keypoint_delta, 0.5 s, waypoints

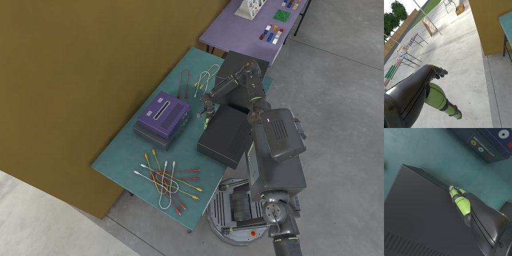R 159 1274 754, 67 57 -48, -47 82 32, 29, tips 52 105 73, 27 144 97, 4 154 101, -18 144 98, -42 124 83. L -13 950 -156, 0 100 0, 100 0 0, 96, tips 15 12 123, 21 -106 124, 4 -106 125, -13 -107 122, -28 -104 102. Base. Camera 1391, 0 86 51, 100 0 0

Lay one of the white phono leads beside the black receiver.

R523507488503483491505494493t499498504i500500499m500501499r504494506l502475519 L502500498501501501501500501 B500500500
